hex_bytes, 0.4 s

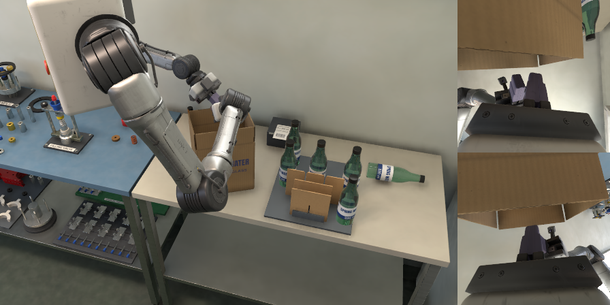R -44 846 1163, -24 71 67, -94 0 -35, 0. L -54 845 1219, 65 57 -50, 72 -25 65, 0. Base. Camera 2039, -2 66 75, 100 3 0

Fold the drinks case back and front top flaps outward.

843805834800800800FFF8567F082D800800800FF8800800800
